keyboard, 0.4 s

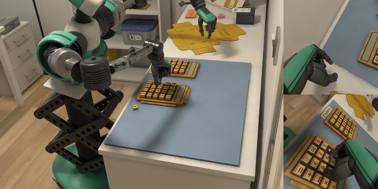R 5 770 1270, -5 99 -16, 32 17 93, 19, tips 15 24 124, 15 71 126, 6 43 74, -10 40 66, -21 39 59. L 267 699 1587, -1 100 1, -60 -1 80, 15, tips 15 -26 124, 15 -68 126, 6 -43 74, -10 -41 65, -21 -39 60. Base. Camera 844, -5 55 84, 100 9 0

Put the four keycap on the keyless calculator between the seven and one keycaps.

R> a19 r20 s17 i2 q8 thumb 0 -1 0 index 0 1 -1 L> x1
